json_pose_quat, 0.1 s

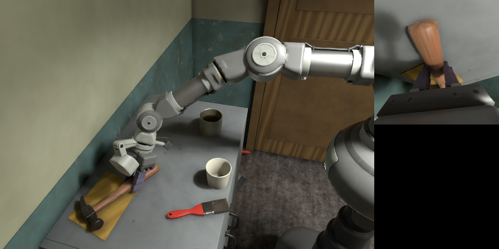R 678 319 924, 15 40 -90, -94 34 -1, 34. Camera 267 721 1605, 36 -68 -64, -89 -45 -3
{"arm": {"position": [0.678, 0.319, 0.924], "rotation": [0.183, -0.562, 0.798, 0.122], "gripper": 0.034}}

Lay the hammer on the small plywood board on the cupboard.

{"arm": {"position": [0.677, 0.319, 0.923], "rotation": [0.178, -0.565, 0.796, 0.122], "gripper": 0.056}}
